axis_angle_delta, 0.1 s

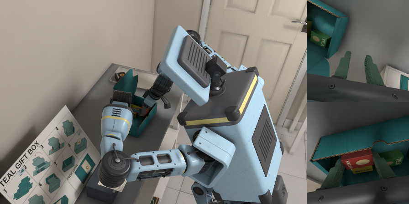R 465 -50 918, 41 1 -91, -3 100 -1, 59. L 460 181 981, 14 -20 -97, -23 95 -23, 30. Base. Camera -81 1048 1975, 32 -70 -63, -89 -45 5

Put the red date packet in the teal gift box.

right position: 0.0 0.0 -2.0; gripper: 5.7
left position: 0.0 0.0 0.0; rotation: 0.55 0.83 -0.09 0.1
base: 0.0 0.0 0.0
